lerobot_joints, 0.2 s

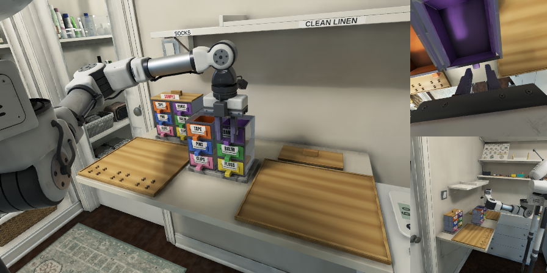R joints -35 100 79 110 77 97 103, 663 -166 164, 1 0 -100, 0 -100 0, 30. Torso joints 654. Base. Camera 89 -408 456, 80 43 -42, 45 -89 -8
{"j1.pos": -34.9, "j2.pos": 100.4, "j3.pos": 78.7, "j4.pos": 110.4, "j5.pos": 76.8, "j6.pos": 96.9, "j7.pos": 102.8, "grip.pos": 27, "t1.pos": 654.2, "forward.pos": 0.0, "left.pos": 0.0, "turn_left.pos": 0.0}

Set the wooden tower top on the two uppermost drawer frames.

{"j1.pos": -31.3, "j2.pos": 102.0, "j3.pos": 78.3, "j4.pos": 110.3, "j5.pos": 77.2, "j6.pos": 96.3, "j7.pos": 99.2, "grip.pos": 58, "t1.pos": 654.2, "forward.pos": 0.1, "left.pos": 0.0, "turn_left.pos": 0.0}
